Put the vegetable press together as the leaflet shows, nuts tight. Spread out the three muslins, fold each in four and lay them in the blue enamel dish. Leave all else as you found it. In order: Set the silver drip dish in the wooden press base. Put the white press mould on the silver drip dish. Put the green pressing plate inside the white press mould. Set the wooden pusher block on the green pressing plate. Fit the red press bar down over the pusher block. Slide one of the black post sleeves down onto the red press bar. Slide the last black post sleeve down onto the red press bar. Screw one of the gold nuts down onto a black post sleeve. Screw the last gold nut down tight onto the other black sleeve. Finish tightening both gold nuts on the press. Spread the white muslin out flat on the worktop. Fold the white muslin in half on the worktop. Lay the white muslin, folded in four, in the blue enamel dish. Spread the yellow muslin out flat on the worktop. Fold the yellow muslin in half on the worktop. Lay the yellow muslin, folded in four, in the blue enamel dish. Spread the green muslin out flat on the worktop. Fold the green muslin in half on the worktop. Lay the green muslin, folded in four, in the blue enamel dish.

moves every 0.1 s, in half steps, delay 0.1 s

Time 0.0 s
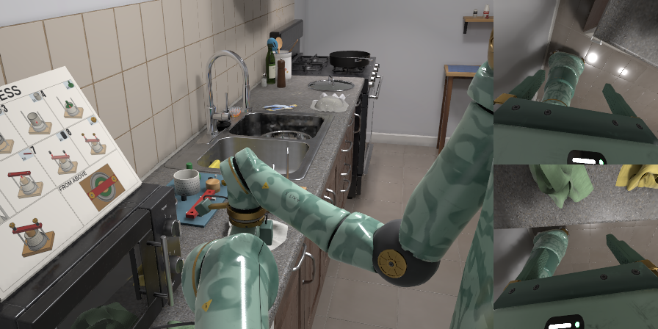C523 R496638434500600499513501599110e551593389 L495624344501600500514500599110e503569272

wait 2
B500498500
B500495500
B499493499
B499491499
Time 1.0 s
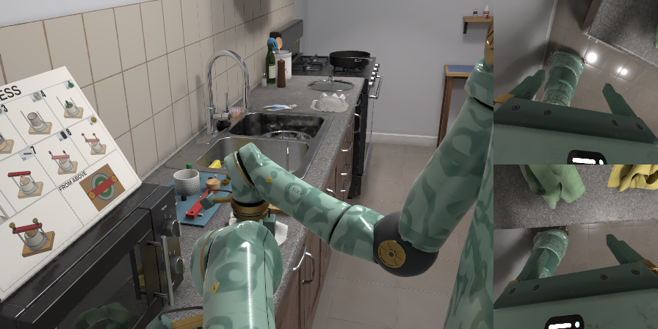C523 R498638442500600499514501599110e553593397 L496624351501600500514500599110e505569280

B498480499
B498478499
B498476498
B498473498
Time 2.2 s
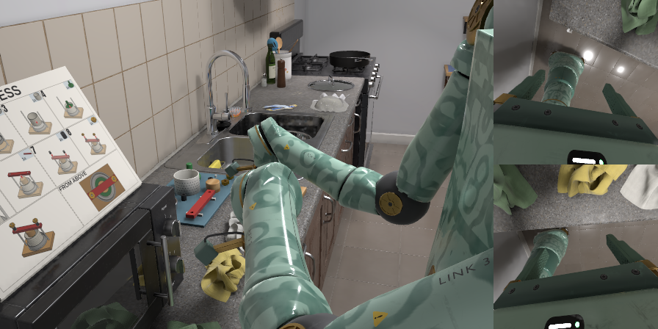C523 R508638478500600499515501599110e562593430 L505624388501600500516500599110e512569314

B496458497
B496457497
B496455497
B496454497
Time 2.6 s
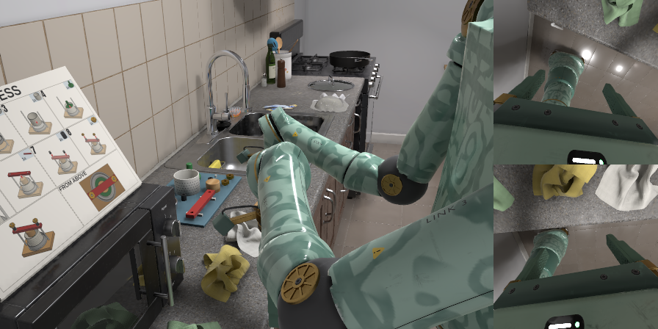C523 R514638497500600499516501599110e568593448 L510624406501600500517500599110e516569332

B496453497
B496453497
B496452497
B495451497
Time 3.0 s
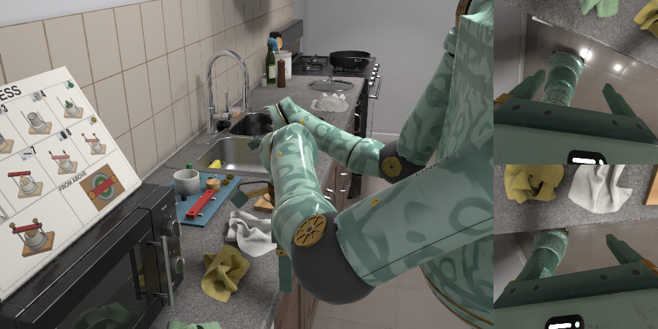C523 R520638517500600499517501599110e573593467 L516624426501600500518500598110e521569352

B495450497
B495450497
B495450497
B495450496
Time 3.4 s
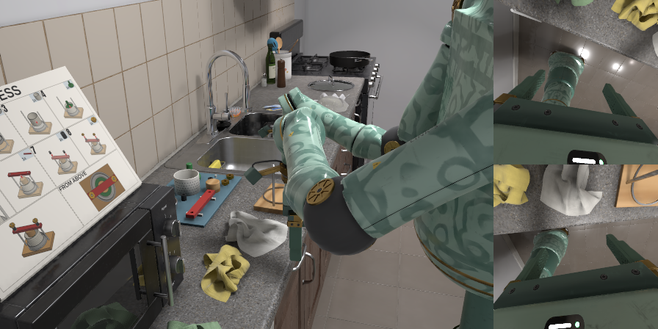C523 R527638538500600499518501598110e580593488 L522624448501600500518500598110e526569373

B496449496
B496449497
B495449497
B495448497
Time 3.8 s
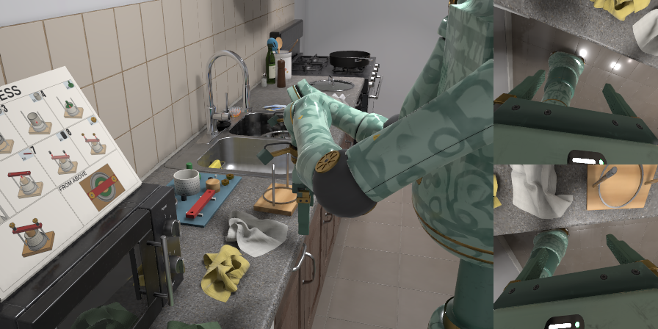C523 R534638560500600499519501598110e586593509 L528624470501600500519500598110e532569395

B495449497
B495449496
B495450496
B496450497
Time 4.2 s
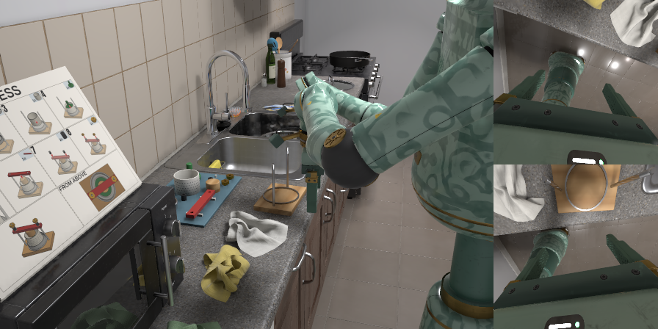C523 R543638585500600499520501598110e595593536 L536624494501600500521500598110e539569422

B496451497
B496452497
B495453497
B495453497
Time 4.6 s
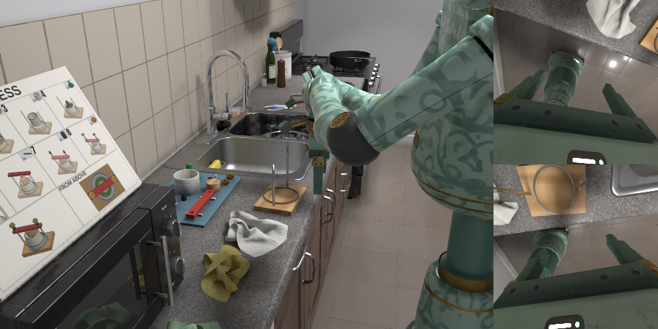C523 R549638603500600499521501598110e600593551 L541624513501600500521500598110e543569438

B496455497
B496455497
B496456497
B496457497
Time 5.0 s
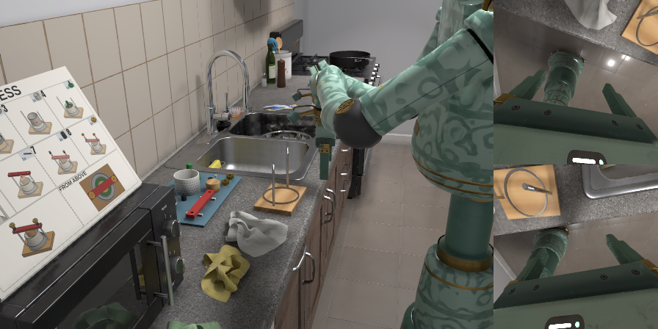C523 R556638622500600499522501598110e607593570 L547624532501600500522500597110e549569457

B496460497
B496461497
B497462498
B497464498
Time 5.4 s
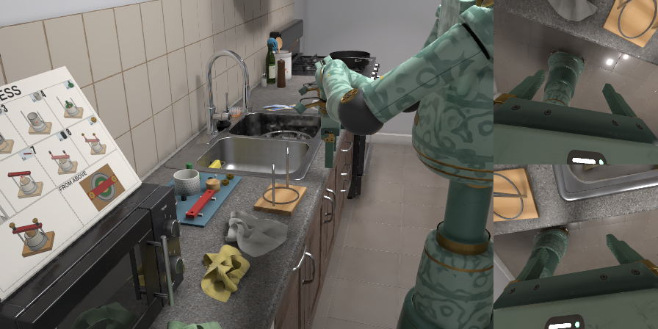C523 R563638639500600499522501597110e613593587 L553624549501600500523500597110e554569475

L500500500 B497466498
B497468498
B497469498
B497472498
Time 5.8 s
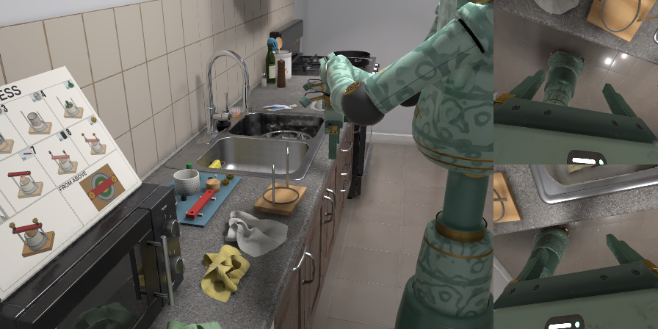C523 R568638653500600499523501597110e618593601 L558624563501600500524500597110e559569489

B498473498
B498475498
B498477498
B498479499
